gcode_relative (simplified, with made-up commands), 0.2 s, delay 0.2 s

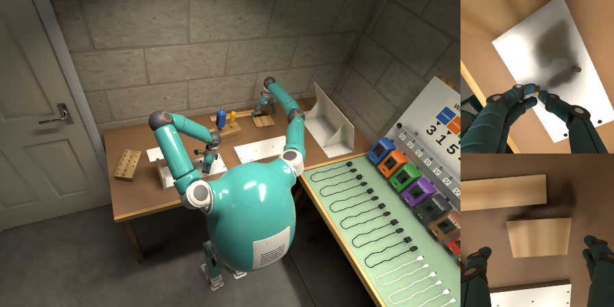R 593 -452 67, -11 -2 -99, -13 -99 3, 126, tips 0 -81 142, 12 80 143, -12 80 144. L 332 60 42, -1 10 -99, 82 -57 -7, 1, tips 0 10 146, 12 -10 147, -12 -7 146. Base. Camera -438 450 1234, 53 -36 -77, -43 -89 12

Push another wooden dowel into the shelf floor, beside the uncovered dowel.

T2 G91 G1 X0.0 Y0.0 Z0.0 A0.0 B0.0 C0.0 S12.6
T2 M100 (thumb) 0.0 1.7 0.0
T2 M100 (index) 0.0 -1.6 0.0
T2 M100 (middle) 0.0 -3.9 0.0
